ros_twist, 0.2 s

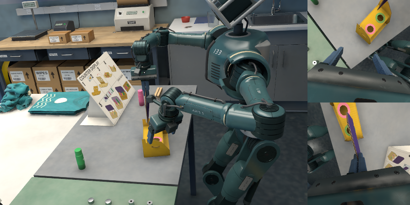R 431 8 210, 0 -1 -100, 100 1 0, 2. L 365 294 162, 24 -39 -89, -84 -54 1, 90. Base. Camera 309 1268 781, 7 -89 -44, -100 -3 -9

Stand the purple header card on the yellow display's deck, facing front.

right_twist: {linear: {x: 0.019, y: 0.274, z: 0.002}, angular: {x: 0.02, y: 0.01, z: 0.09}}
right_gripper: {position: 0.000}
left_twist: {linear: {x: 0.000, y: 0.000, z: 0.000}, angular: {x: 0.00, y: 0.00, z: 0.00}}
left_gripper: {position: 0.090}
cmd_vel: {linear: {x: 0.000, y: 0.000}, angular: {z: 0.00}}
